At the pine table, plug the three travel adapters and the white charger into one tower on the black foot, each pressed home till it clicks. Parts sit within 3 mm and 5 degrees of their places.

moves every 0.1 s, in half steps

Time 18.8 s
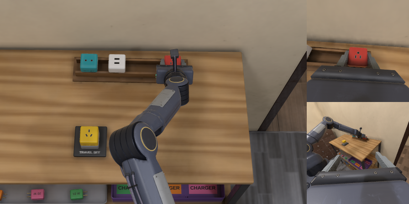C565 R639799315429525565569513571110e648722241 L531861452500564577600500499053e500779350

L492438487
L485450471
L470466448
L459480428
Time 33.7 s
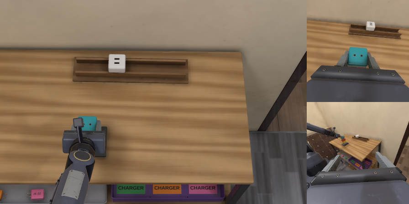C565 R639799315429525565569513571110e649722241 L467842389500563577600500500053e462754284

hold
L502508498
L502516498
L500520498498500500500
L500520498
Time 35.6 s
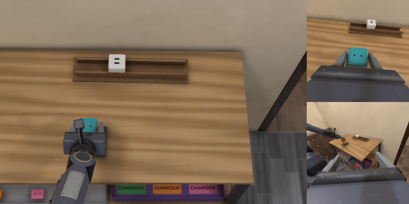C565 R639799315429525565569513571110e648722241 L467845389500564577600500500064e460756284

L500498498
hold
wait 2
L500474498
L502452500
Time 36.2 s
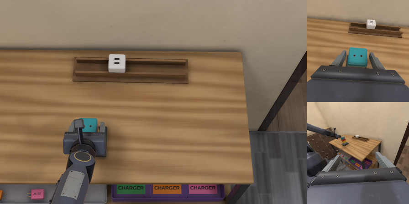C565 R639799315429525565569513571110e649722241 L467843389500564577600500500072e462755284

L506448511
L510462526
L518478548
L525492567
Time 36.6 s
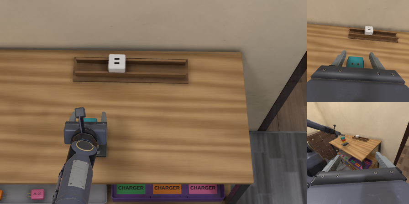C565 R639799315429525565569513571110e649722241 L469835394500564577600500500072e468747289

L531510580
L532522586
L533530591
L534534589
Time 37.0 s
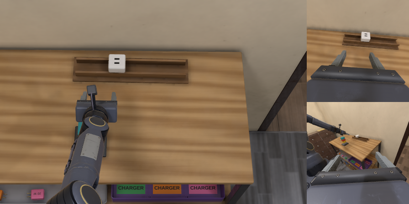C565 R639799315429525565569513571110e648722241 L476839412500564577600500500072e473751308

L536538589
L533538583
L530538578
L525534569
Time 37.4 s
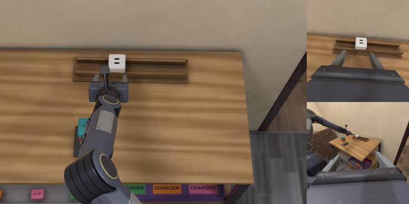C565 R639799315429525565569513571110e648722241 L483847431500564577600500500072e480759326

L521528554
L514520537
L507510517
hold
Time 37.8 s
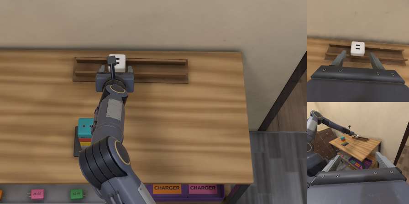C565 R639799315429525565569513571110e648722241 L486852440500564577600500500072e485764334

L500498498
hold
L500500500
L499512516
L499526532
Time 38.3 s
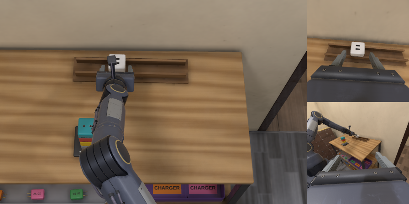C565 R639799315429525565569513571110e648722241 L486853441500564577600500500072e486765336

L499536542
L501536543
L500530536
L499522528
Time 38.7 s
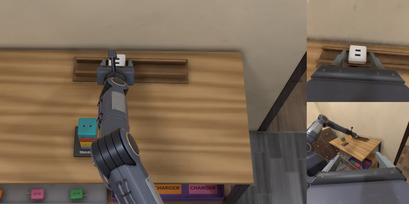C565 R639799315429525565569513571110e648722241 L486861450500564577600500500072e491774344

L500510514
hold
L500496498
L500498498500500500460
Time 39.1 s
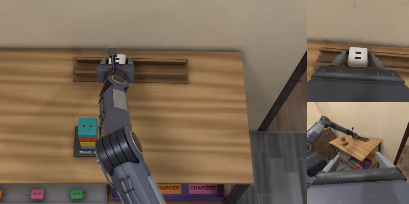C565 R639799315429525565569513571110e648722241 L486862452500564577600500500072e492777345

L500498498500500500460
L500498498500500500460
L500498498500500500460
L502498498500500500460
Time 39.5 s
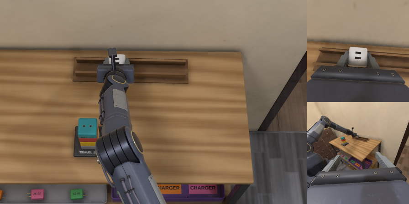C565 R639799315429525565569513571110e648722241 L486863452500564577600500500054e492777345

L502498498500500500490
L500498498500500500490
L500498498500500500490
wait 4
L500474498
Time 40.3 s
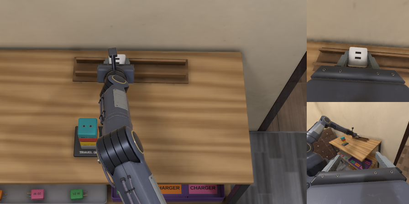C565 R639799315429525565569513571110e648722241 L486863452500564577600500500053e493777345

L499448496
L497430483
L491432466
L483434444
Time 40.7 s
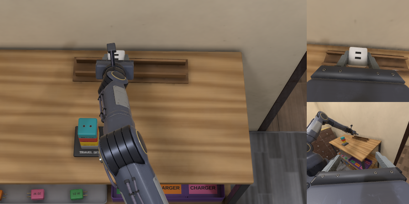C565 R639799315429525565569513571110e648722241 L486853450500564577600500500053e494766341

L478442427
L477444417
L476446413
L476452413
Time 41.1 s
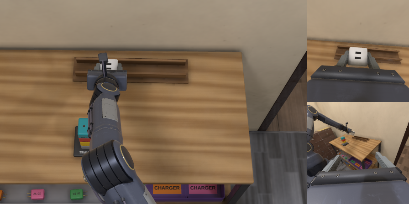C565 R639799315429525565569513571110e648722241 L481840435500564577600500500053e487753326

L474456411
L473462404
L474470402
L473480404
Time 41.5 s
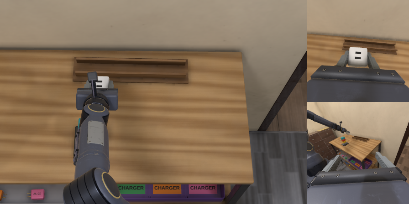C565 R639799315429525565569513571110e649722241 L475831414500564577600500500053e480744308

L472486402500502500500
L473492406
L476498415e473500418
L483502434e480504438
